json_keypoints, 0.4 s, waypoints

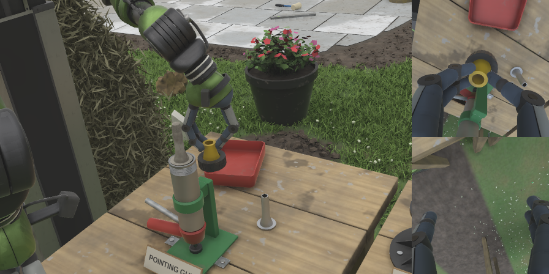R 611 -399 225, 8 -2 -100, 98 -20 8, 126, tips 0 -75 146, 12 74 147, -12 74 147. L 461 84 162, -7 -4 -100, 88 48 -8, 16, tips 0 17 144, 12 -15 145, -12 -18 146. Camera 1039 -525 640, -61 63 -48, 75 65 -11
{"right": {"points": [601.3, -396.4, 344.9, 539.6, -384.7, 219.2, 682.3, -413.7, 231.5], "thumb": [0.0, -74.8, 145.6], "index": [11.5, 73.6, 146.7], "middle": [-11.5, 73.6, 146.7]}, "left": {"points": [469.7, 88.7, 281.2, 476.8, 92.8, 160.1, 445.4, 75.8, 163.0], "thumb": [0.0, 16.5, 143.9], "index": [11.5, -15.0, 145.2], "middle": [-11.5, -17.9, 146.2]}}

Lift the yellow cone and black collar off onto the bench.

{"right": {"points": [601.4, -396.5, 344.7, 539.7, -384.8, 219.1, 682.4, -413.8, 231.3]}, "left": {"points": [467.0, 92.7, 184.4, 467.7, 93.5, 63.9, 448.9, 83.5, 65.6], "thumb": [0.0, -7.2, 132.1], "index": [11.5, 1.6, 138.3], "middle": [-11.5, 6.8, 134.4]}}
